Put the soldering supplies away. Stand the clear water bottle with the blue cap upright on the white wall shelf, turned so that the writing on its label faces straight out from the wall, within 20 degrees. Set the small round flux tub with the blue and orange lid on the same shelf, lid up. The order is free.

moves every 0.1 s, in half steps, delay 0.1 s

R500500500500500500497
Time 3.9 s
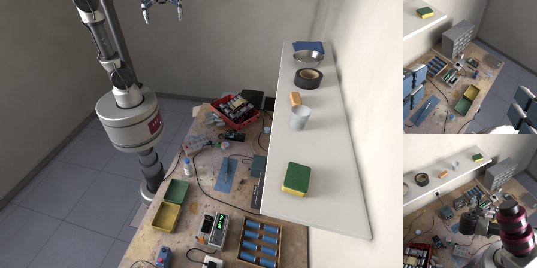C544 R456569489507561421401497489120e380546504

R504506501
R514518501500500500494
R529536502500498500500
R543554503500498500497
R555572505500496500500
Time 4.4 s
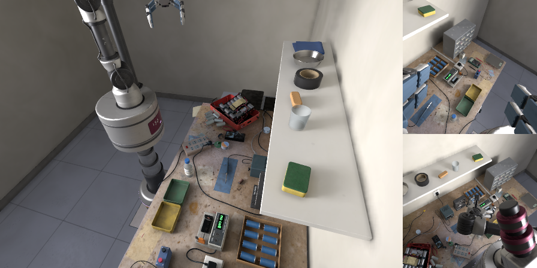C544 R461575489507561421401497489112e383546505

R565588505500496500497
R569596506501494498500
R571600507501492498496
R568600508501492498500
R567602509503492500496
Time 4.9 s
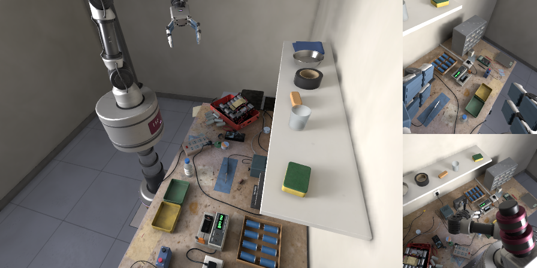C544 R478599491511561421401497484106e396546511

R564602512503492500500
R564604512501492498497
R560606514501492498500
R557606515501490498496
R552608515501490498500
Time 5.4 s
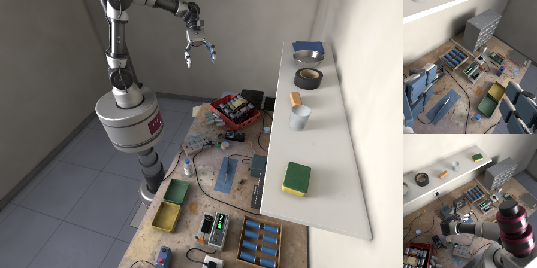C544 R493625494516561423402498478098e413551517

R548610517503490500497
R544614522503490500500
R540612524503490500497
R532614528503490500500
R526614528503490500496
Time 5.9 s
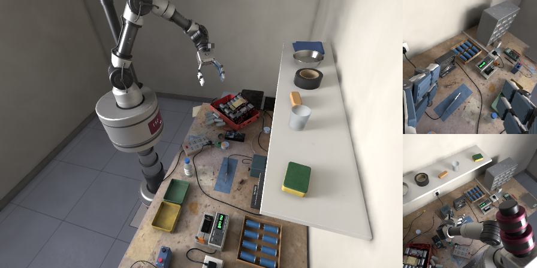C544 R504653499522562425404498471092e431560524

R519616530503490500500
R515614532503490500497
R512614533504492501500
R511614534503492502497
R510616536502492501500
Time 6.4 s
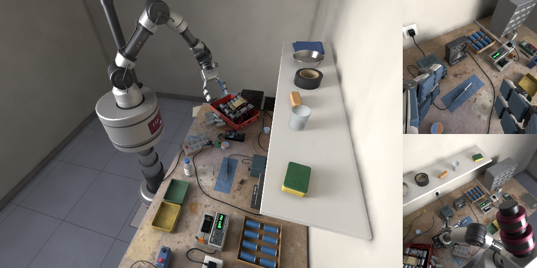C544 R508682507526564428407498464085e446575533

R509618537502490501496
R507616536503490500500
R506614535503492500500
R507616533503492500500
R508616535503490500500
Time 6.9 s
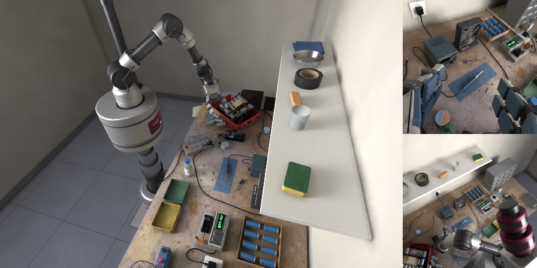C544 R510712516531565430409498458081e457597544

R506616531503490500500
R506616531503492500500
R506616528503492500500
R507618526501492498500
R507616523501492498500
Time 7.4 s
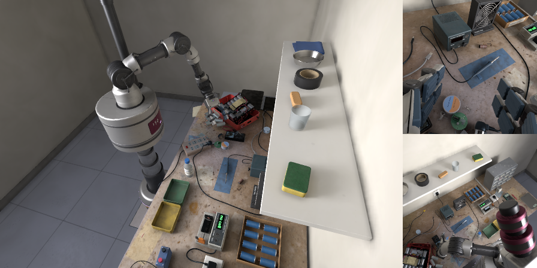C544 R511741523536565433412499452081e462623551

R508612519501492498500
R507600513503494500500
R508586509503496500500
R508564506
R505544504501498498500
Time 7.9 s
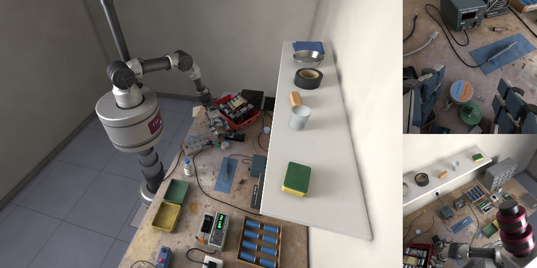C544 R513765526538565435414499449081e461647552

R502524501
R500510500
hold
hold
R504506495
R507512488
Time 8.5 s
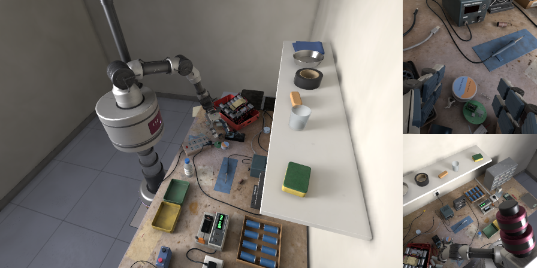C544 R513768526539565435415500448081e460651551

R513526477
R521538470
R522554469
R518562471502500501497
R512558479
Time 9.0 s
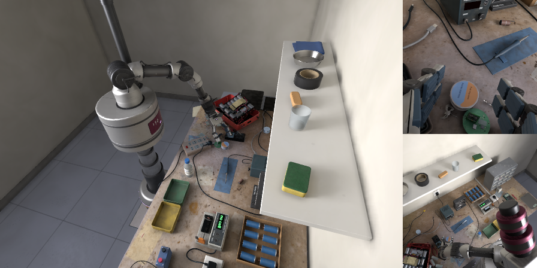C544 R517777520539566435414500448081e460663545

R508546486
R505532497
R501522498501498498490
R501514498
R501508498
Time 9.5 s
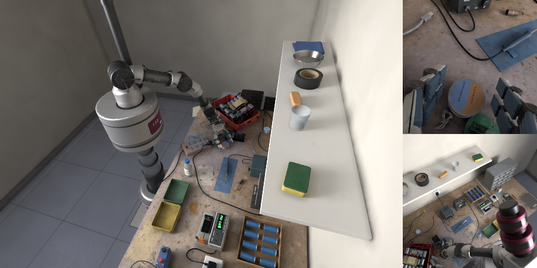C544 R519787518539566436415500448071e458673541

hold
hold
R500500500500500500484
hold
hold
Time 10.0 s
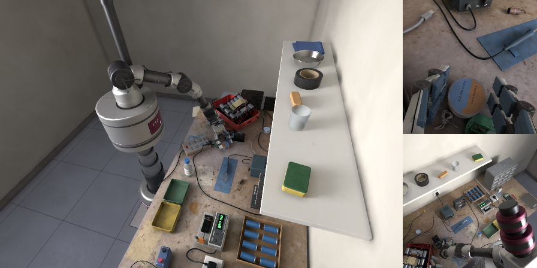C544 R519787517539566436415500448061e457674541

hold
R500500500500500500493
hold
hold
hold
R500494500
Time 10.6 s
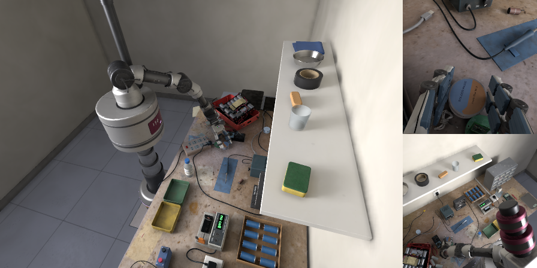C544 R519787517539566436415500448055e457674541

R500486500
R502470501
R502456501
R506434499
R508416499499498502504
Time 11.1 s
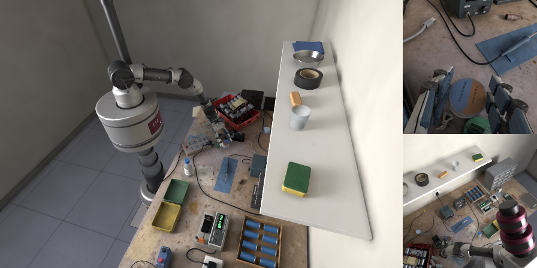C544 R519779518540566436415500447056e461663543

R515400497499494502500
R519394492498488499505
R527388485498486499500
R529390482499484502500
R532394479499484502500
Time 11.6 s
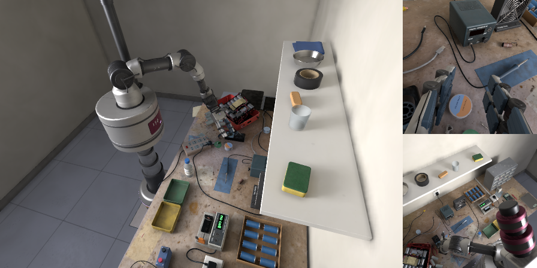C544 R525752515546566441421500439051e467634541

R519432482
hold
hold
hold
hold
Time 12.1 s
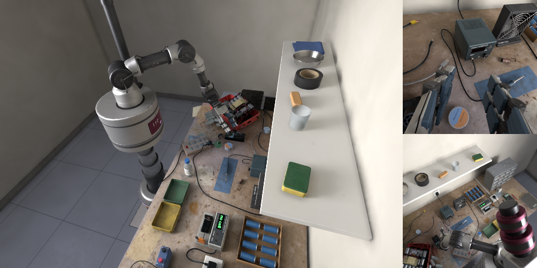C544 R527744513548566442424500435051e468625539

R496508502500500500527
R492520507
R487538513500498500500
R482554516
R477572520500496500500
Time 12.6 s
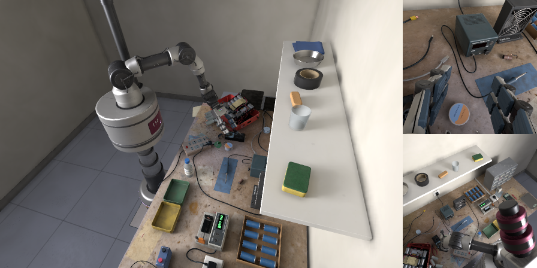C544 R526749515549566443424500435067e467629540

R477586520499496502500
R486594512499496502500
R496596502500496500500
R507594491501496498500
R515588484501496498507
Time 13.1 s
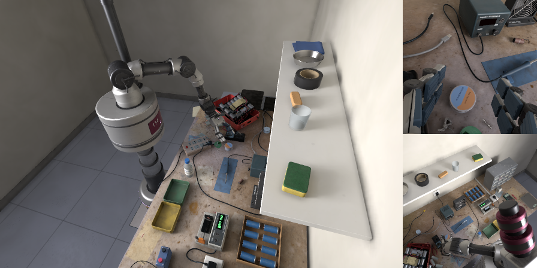C544 R522773517550566444426499433078e464654542

R515572484
R510556487501498498512
R505538494
R502526497501498498479
R503516500
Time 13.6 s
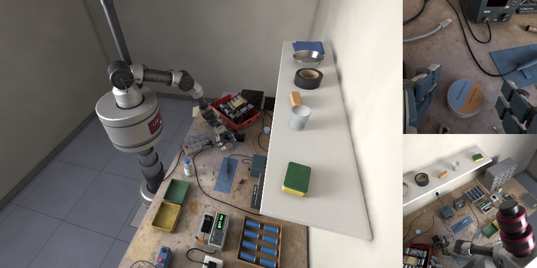C544 R525787514551565444427500432090e461670538

R501512498
hold
hold
hold
R502500501500500500484
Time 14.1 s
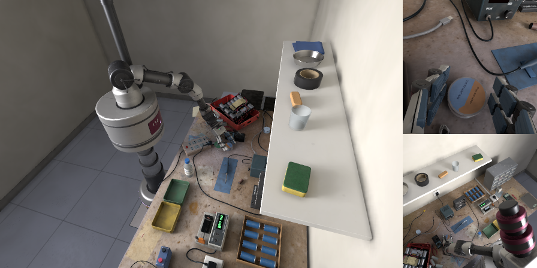C544 R525788514552565445427500432067e460671537

hold
hold
hold
hold
R500500500500500500493
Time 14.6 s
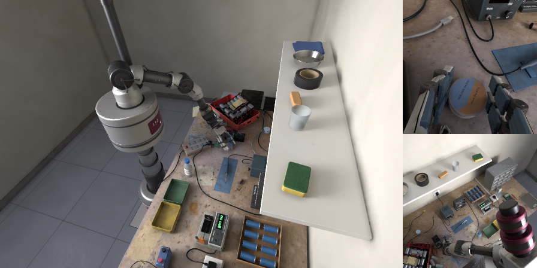C544 R525788514552565445427500432055e460672537

hold
R500500500500500500504
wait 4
R500492500
R500484500
R500470500
R500458500
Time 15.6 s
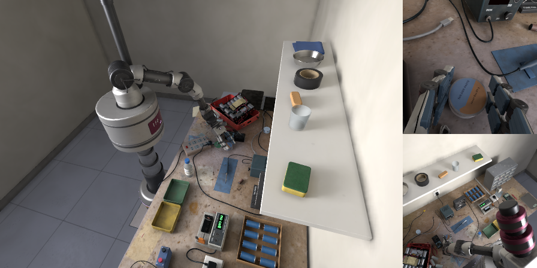C544 R525786514552565445427500431055e462668538

R501434498500498500500
R500414497
R499398494500496500500
R499388492499492502500
R501386486499490502500
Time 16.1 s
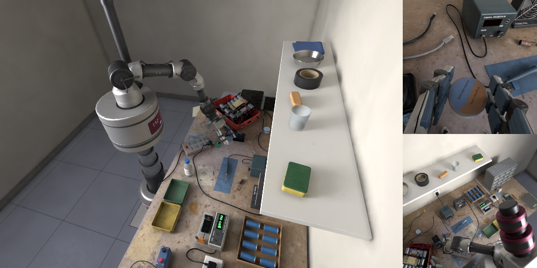C544 R525767514554566447429501429055e468643539

R500384480499490502500
R500384474500490500500
R499386472500490500500
R503386467500488500500
R504388465497488500500
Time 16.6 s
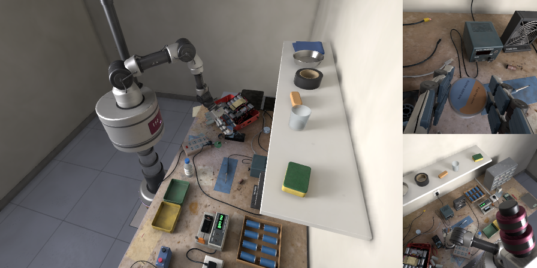C544 R525738509558566453437500423055e468613532

R507390462497488500500
R510392462500488500500
R514390460500486500500
R514390460500486500500
R518392461500486500500
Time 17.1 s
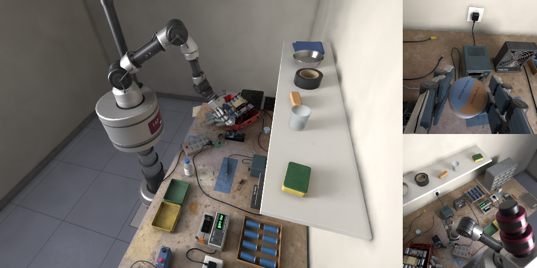C544 R527710499563566460447500415055e460587519

R521392461500484500500
R524394460500484500500
R527396460500484500500
R531394461500484500500
R534394460498484499500
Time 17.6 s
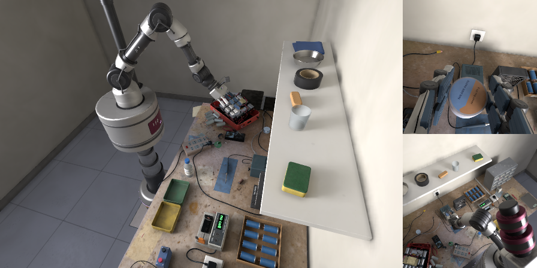C544 R532683489568567469459500409055e445569507

R537396460500482500500
R539398460500480500500
R545400459500478500500
R548402462500476500500
R555404462500472500500
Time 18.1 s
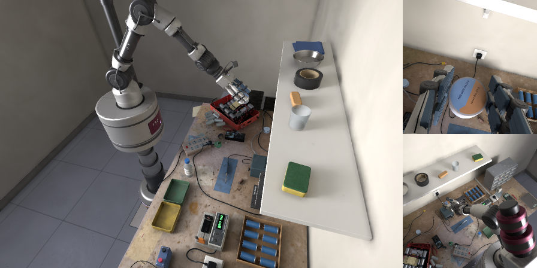C544 R541660480572567480473500404055e435561501

R563408463500470500500
R573418466500468500500
R582430470501468498500
R588446475500470497500
R589462481500474497500
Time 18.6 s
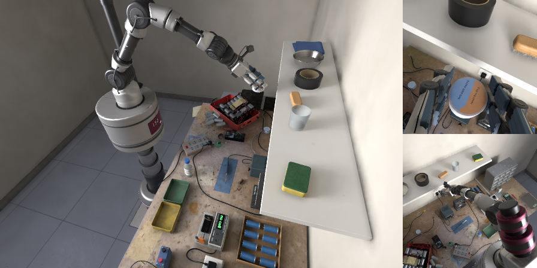C544 R559637470574567501501500400055e440566490

R588480488500480497500
R587492497502486497500
R580502502502490497500
R572506503
R558508505500498497500
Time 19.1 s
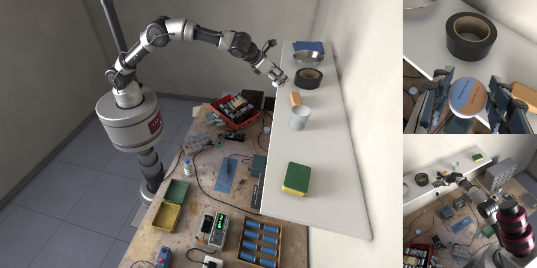C544 R580634468573567512516501401055e456586485

R545508508
R531506506
R519504502
R510500500
hold
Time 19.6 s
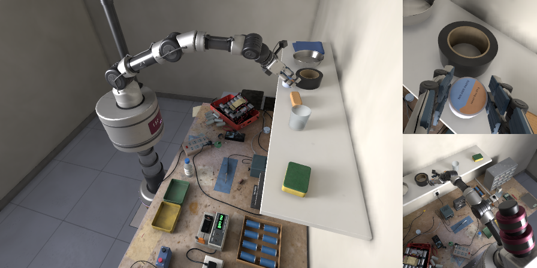C544 R589636469574566512516500401055e463598484

hold
hold
hold
R500508500500500497500
R502518501
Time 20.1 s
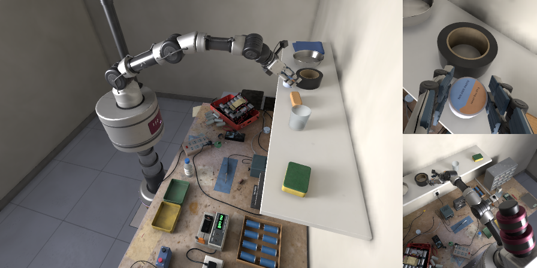C544 R589636469574566512516500401055e463597484

R502522501
R502518501
R502512501
R502508501
hold
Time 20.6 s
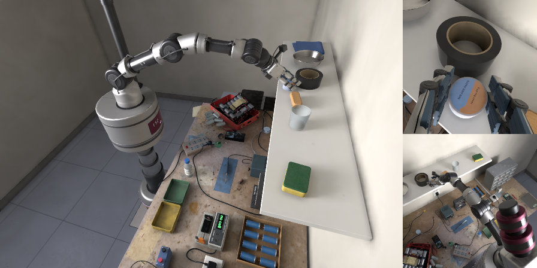C544 R590640470575565512516500401055e463598484

hold
hold
R500500500500500500519
hold
hold
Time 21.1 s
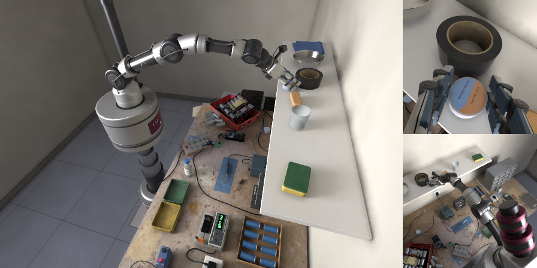C544 R590641470575565512516500401062e463598484

hold
hold
hold
R496498499
R491496498
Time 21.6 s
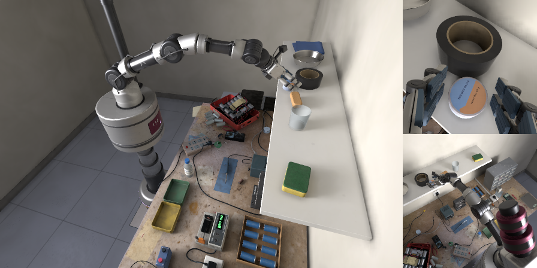C544 R590641470575565512516500401074e463597484

R481492495
R471488495
R453482491
R433480488
R416480487
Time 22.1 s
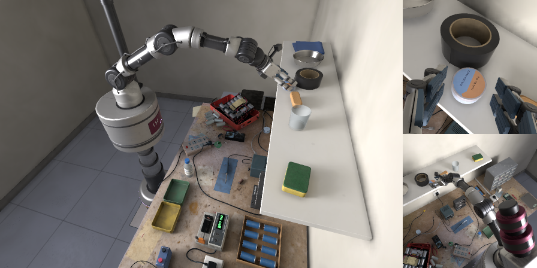C544 R581637468575565512516500401074e455584485

R406484487
R409490487
R423498488
R442500490
R462502493
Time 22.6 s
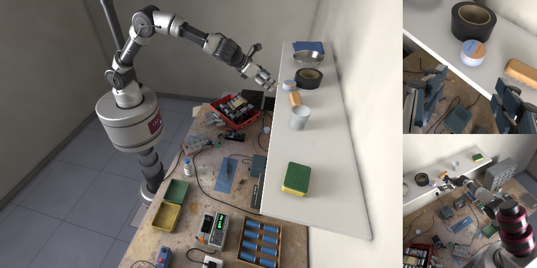C544 R561635465575565512516500401074e441569485

R480502497
R491502498500500503500
hold
hold
hold
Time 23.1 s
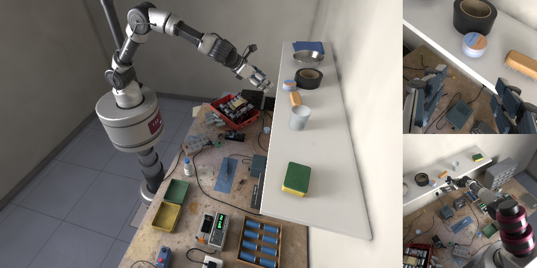C544 R557635464574566512516500401074e438566485

R490510500504500501503
R478522498508502503507
R458538495515506507500
R439554493523510510507
R420572488533514513500
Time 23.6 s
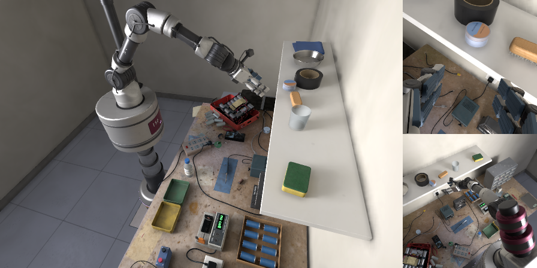C544 R550642463572567516512510401084e435565484

R408582484540518517505
R402588479548520520500
R401592478552520521505
R403592477557522522500
R406592477558524523504
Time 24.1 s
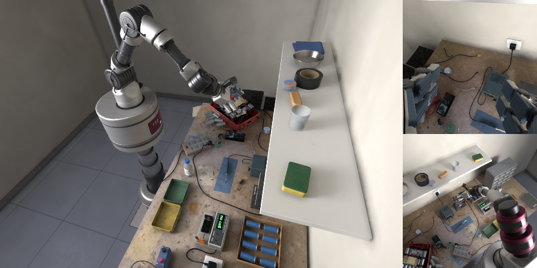C544 R526664458566568532491550414092e433567474

R406592477560528527500
R409592477559528529504
R413588477556528532500
R416588477555528533505
R418586478554530538500
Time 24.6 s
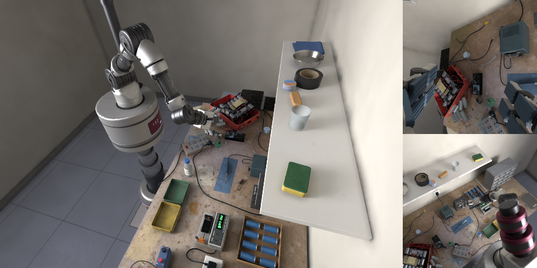C544 R504686453560562551457578454101e433580455

R418588478553528539505
R418592481551528542500
R421592481548528543504
R418596484548528546500
R419598487546526549504
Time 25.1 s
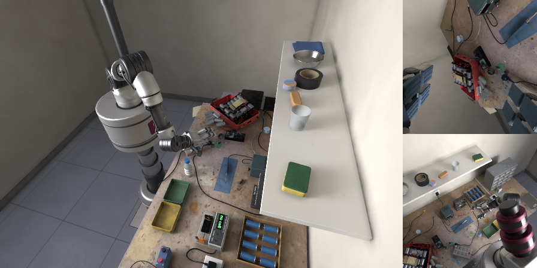C544 R483709448552557563425566503109e429599438

R419604490543522549500
R422606492539522551500
R423610498534520550500
R426610503530518546500
R431610510525514543500
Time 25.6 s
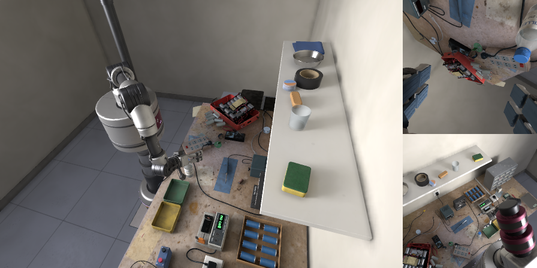C544 R463736446541553574409523535112e423625427

R440602514518510535500
R451590517513508526500
R461574517508504516500
R473552515
R487532510
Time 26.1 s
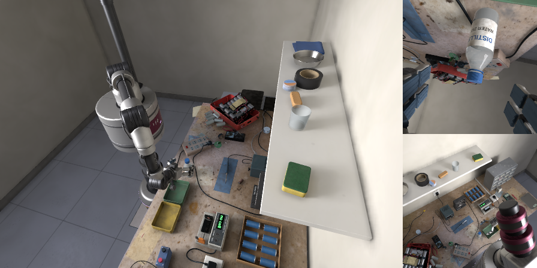C544 R451757450535552578409500541112e419646425

R493516505
R499506502499500502500
hold
hold
hold
